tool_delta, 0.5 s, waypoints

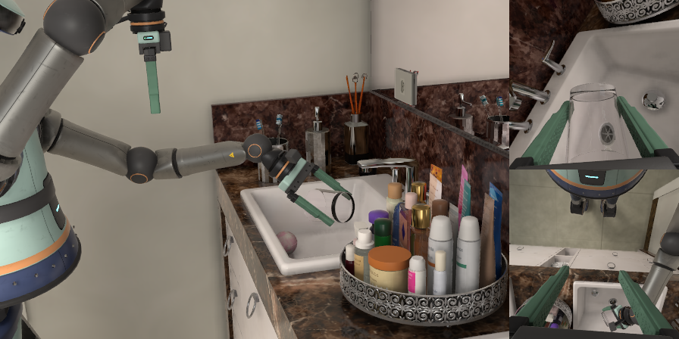R -206 246 1294, 0 100 0, -16 0 99, 80. L 160 544 1467, 77 61 -20, -57 50 -66, 73. Camera 600, -2 29 96, 100 5 0

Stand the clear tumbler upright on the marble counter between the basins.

R500500500 L565549453501500567490
